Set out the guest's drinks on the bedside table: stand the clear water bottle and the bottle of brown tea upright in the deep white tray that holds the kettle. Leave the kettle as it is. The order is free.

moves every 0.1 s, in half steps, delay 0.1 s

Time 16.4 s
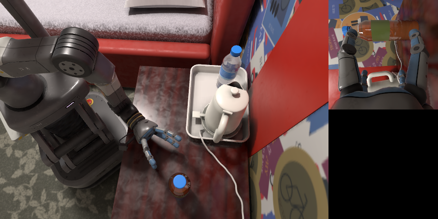C565 R492676287566509425549570552126t500427623i573500623m500572624r428500623e443604330

R493502469500508500500
R497498483500504500500
hold
hold
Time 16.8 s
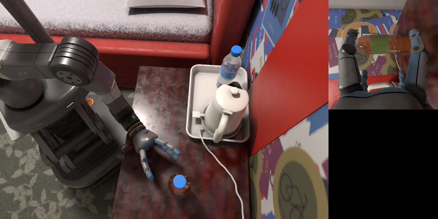C565 R491676281561509422552571548126t500427623i573500623m500572624r428500623e443605328

hold
R516498476t500503501i496500501m500496501r504500501
R536498451t500510503i485500504m500486504r514500504
R541498442t500505500i495500500m500496500r504500500
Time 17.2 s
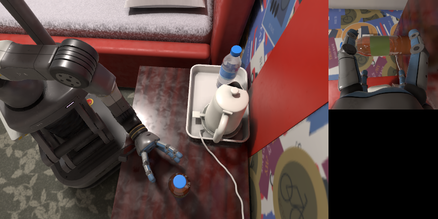C565 R496676274561509421552571548120t500432625i566500625m500566626r434500625e443606324

R538498449t500503499i498500499m500499499r502500499
R530498462t500500498i501500497m500502497
R521498471t500502499m500500498r500500498
R510496485t500506502i491500502m500492502r508500502
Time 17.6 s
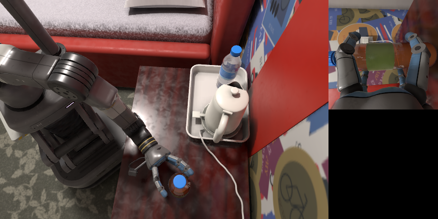C565 R502676266561509421552571548117t500435623i564500623m500565623r435500624e442609319

Rt500515502i478500502m500478502r522500502
Rt500499500i501500500m500500499r500500499
Rt500501498i500500498m500501498r499500498
Rt500504498i495500498m500509498r503500498
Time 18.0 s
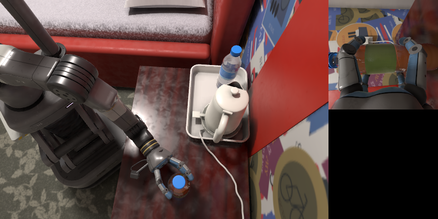C565 R502676266561509422552571548106t500439624i557500624m500558624r442500624e442609319

Rt500509499i492500499
Rt500511500i489500500r510500500
Rt500510500i488500500r510500500
Ri501500500r498500500
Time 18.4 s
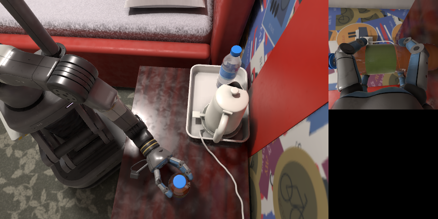C565 R502676266561509422552571548099t500450623i549500623m500563623r448500624e442609319

R498498500t500499500i492500499m500491501r508500499
Rt500512499i474500495m500471501r528500496
Rt500525496i457500487m500453495r546500488
Rt500529494i454500484m500454491r548500485
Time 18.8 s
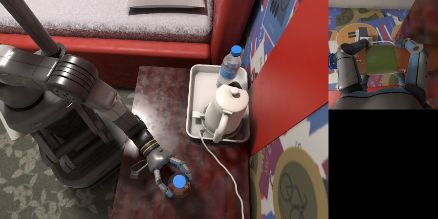C565 R502676266561509422551571548087t500453623i547500623m500553625r451500623e442609319

hold
Rm500457491
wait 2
R498476500
R500454502
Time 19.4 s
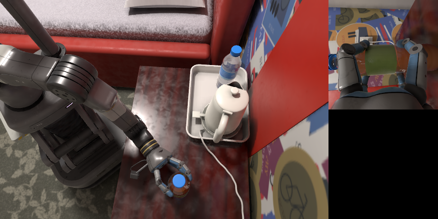C565 R502676266562509422551571549086t500454623i546500623m500553625r451500623e441607319

R501432508
R500426516
R501440520
R503462523
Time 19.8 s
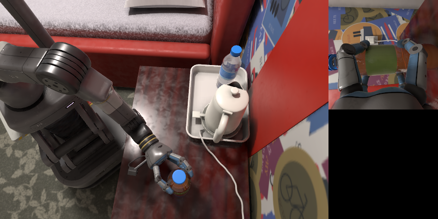C565 R502664268562509422551571549086t500454623i546500623m500553625r451500623e439596322

R502482516
hold
hold
R502484529500494498500
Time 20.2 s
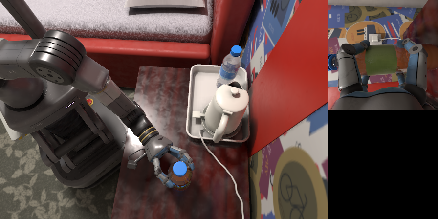C565 R503661271561509422552571548086t500454623i546500623m500553625r451500623e439594323

R505472559500486500500
R508464582500478500500
R508464590500476500500
R509466597500474500500
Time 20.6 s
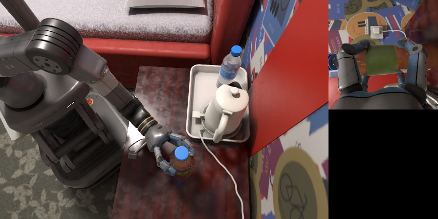C565 R505655287572509431544571555086t500454623i546500623m500553625r451500623e438587330

R509470599500472500500
R509478601500472500500
R509484601500474500500i456499484m499457491r546499486
R510490603500474498500i456499484m499457491r546499486
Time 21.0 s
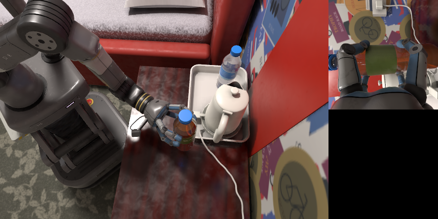C565 R508651309584510446532571563086t500454623i546500623m500553625r451500623e435582340

R513496601500472498500i456499484m499457491r546499486
R519504598500472500500i456499484m499457491r546499486
R524508597498472500500i456499484m499457491r545499486
R530510596498470500500i456499484m499457491r546499486
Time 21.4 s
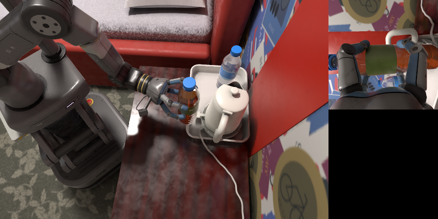C565 R513652331593509464519571568086t500454623i546500623m500553625r451500623e436584348

R535512590500470500500i456499484m499457491r546499486
R541514587502470500500i456499484m499457491r546499486
R542518579500472500500i456499484m499457491r546498486
R540524571500474500500i456498484m499457491r546498486
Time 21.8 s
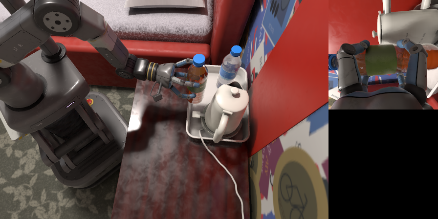C565 R522656350598509485504571570086t500454623i546500623m500553625r451500623e438589353

R537528560500476500500i456498484m499457491r546498486
R529534545500480500500i456498484m499457491r546498486
R521542534500486500500i456498484m499458491r546498486
R513544520500492500500i456498484m499458491r546498486
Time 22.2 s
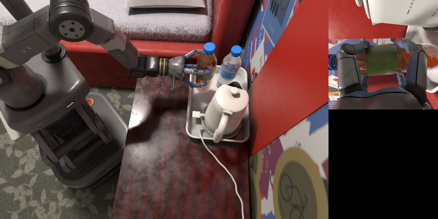C565 R529665361600509499494571570086t500454623i546500623m500553625r451500623e441599354

R506542511i456498484m499458491r546498486
R500538502500498500500i456498484m499458491r546498486
R498532500i456498484m498458491r546498486
R498522500i456498484m498458491r546498486
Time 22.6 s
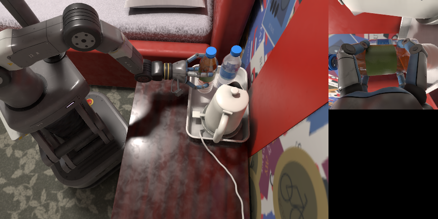C565 R530673363600510501492571570086t500454623i546500623m500553625r451500623e443608355

R498512500i456498484m498458491r546498486
R496504499i456498484m498458491r546498486
Ri456498484m498458491r546498485
Ri456498484m498458491r546498485
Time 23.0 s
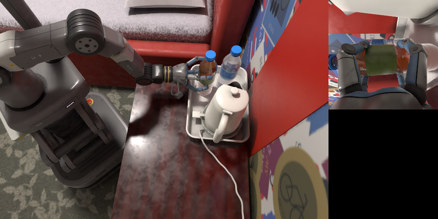C565 R531675363600509501493571570086t500454623i546500623m500553625r451500623e443610355

Ri456498484m498458491r546498485
R498504500t500519498i465498491m499467496r536498492
Rt500507500i487499499m499489500r513499500
R496504499t500499500i501500500m500501500r499500500
Rt500497500i503500500m500503500r497500500
Rt500496500i504500500m500505501r496500500
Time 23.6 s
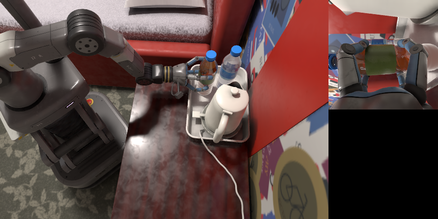C565 R531676363600509501493571570091t500451623i548500623m500555625r448500623e443610355

Rt500483500i517500500m500517500r486500500
Rt500483499i519500499m500519498r485500499
Rt500488499i514500499m500511498r491500499
Rt500498499i504500499m500498498r499500499
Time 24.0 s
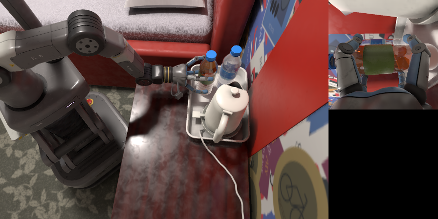C565 R530676363600509501492571570125t500434623i566500623m500573624r434500623e443610355

Rt500502500i499500500m500492499r502500500
R494496499t500497500i503500500m500497499r497500500
R476494498t500492500i508500500m500505499r491500500
R456488499r492500500
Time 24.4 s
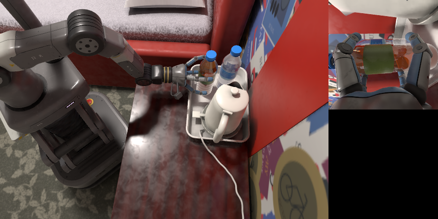C565 R528676362600509501492571570123t500432623i569500623m500568623r432500623e443609355

R439474499
R432458498
R434438498
R441430499
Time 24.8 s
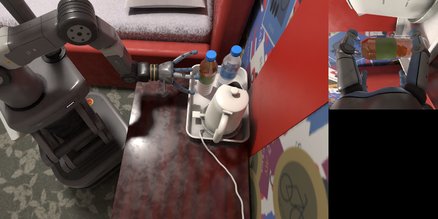C565 R515668362600510501492571570126t500428622i573500623m500573623r427500623e440597357

R441450499
R438478496
R448504498
R462516500500500498500
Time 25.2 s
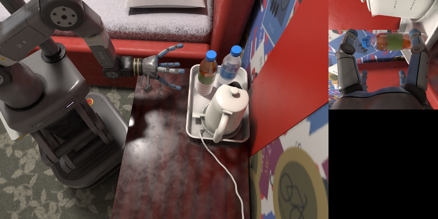C565 R503663362600510501492571570126t500428623i573500623m500573623r427500623e436590359

R480514499
hold
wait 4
R498500500
hold
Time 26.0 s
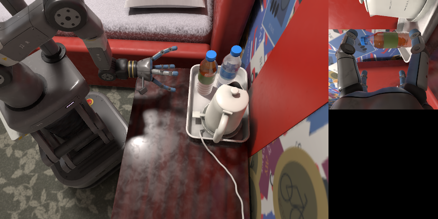C565 R500665362600509501493571570126t500428623i573500623m500573623r427500623e437592359

hold
hold
hold
hold
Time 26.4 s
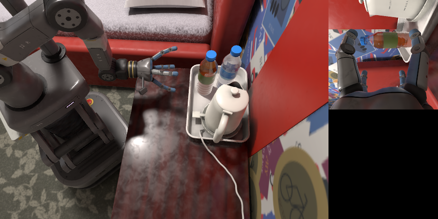C565 R500665362600509501493571570126t500428623i573500623m500573623r427500623e437592359

hold
hold
hold
hold
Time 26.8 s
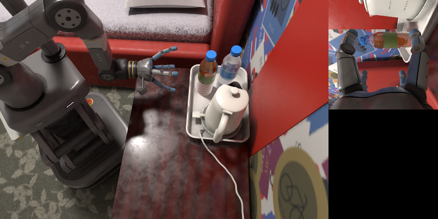C565 R500665362600509501493571570126t500428623i573500623m500573623r427500623e437592359

done
